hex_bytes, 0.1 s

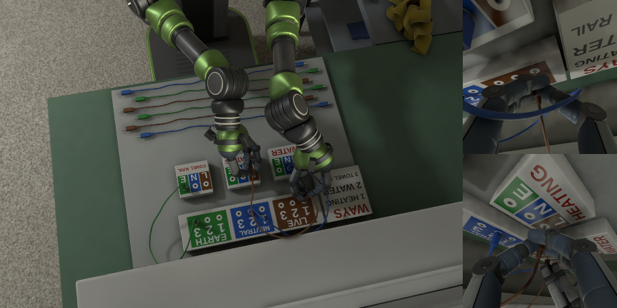R 85 921 230, 43 79 -44, 48 21 85, 0, tips 0 -7 144, 12 -5 140, -12 10 146. L 228 920 169, 4 78 -62, 95 -21 -21, 0, tips 0 5 143, 12 3 142, -12 -13 147. Base. Camera 992, 4 96 28, 100 -4 0

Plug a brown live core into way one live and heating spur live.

81180981A800800800FFF8007FD8128008008008008008008167FD81B800800800FFF8007F17F28008008008008137F3800800800
